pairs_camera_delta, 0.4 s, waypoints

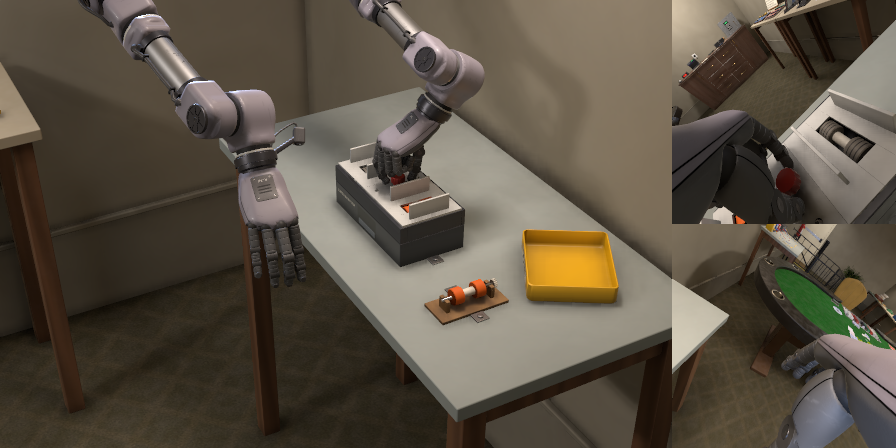R -82 48 1674, 2 84 55, 35 51 -79, 96, tips 15 -12 123, 26 105 124, 5 106 125, -16 106 122, -40 102 103. L 114 -85 1985, 4 84 55, 97 -17 19, 18, tips 15 -23 124, 22 -69 125, 5 -43 74, -11 -40 66, -27 -38 59. Base. Camera 1124, -2 -84 -55

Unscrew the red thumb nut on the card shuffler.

R: position x=+0 y=+0 z=+0 rotation rx=+0.1 ry=+0.0 rz=+0.0 | L: position x=-3 y=-2 z=-2 rotation rx=+1.6 ry=+37.4 rz=+25.3 grip=-9 thumb thumb_x=+0 thumb_y=-7 thumb_z=+0 index index_x=+0 index_y=+5 index_z=+0 middle middle_x=+0 middle_y=+0 middle_z=+0 ring ring_x=+0 ring_y=+0 ring_z=+0 little little_x=+0 little_y=+0 little_z=+0 | base forward=+0 left=+0 turn_left=+0.0
